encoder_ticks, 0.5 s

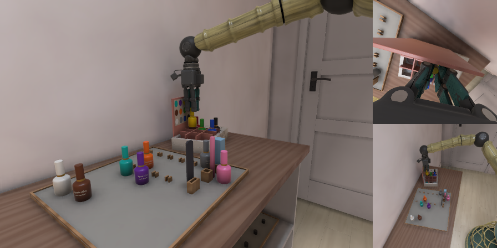R joints 140 51 21 76 -54 -75 1, 782 -638 151, 0 0 -100, 0 -100 0, 12. Torso joints 479. Camera 433 110 256, 44 -87 -21, -90 -44 -3
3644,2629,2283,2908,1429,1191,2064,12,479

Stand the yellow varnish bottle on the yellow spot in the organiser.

3624,2631,2276,2918,1428,1222,2067,0,479
